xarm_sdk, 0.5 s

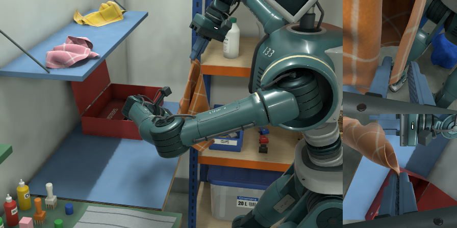R 338 -118 343, 42 17 -89, 64 65 42, 2. L 341 -59 117, -74 -44 -50, -51 86 0, 24. Base. Camera 150 1269 799, 17 -89 -42, -98 -19 0
right.set_servo_cartesian([338.0, -118.4, 343.3, 154.9, 9.5, 131.0])
right.set_gripper_position(14)
left.set_servo_cartesian([340.8, -59.2, 116.8, -180.0, -59.8, -149.1])
left.set_gripper_position(188)
base.move(0.0, 0.0, 0.0)

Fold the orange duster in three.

right.set_servo_cartesian([337.9, -118.4, 343.4, 154.9, 9.5, 131.1])
right.set_gripper_position(2)
left.set_servo_cartesian([353.2, -55.1, 108.4, -179.6, -67.2, -151.9])
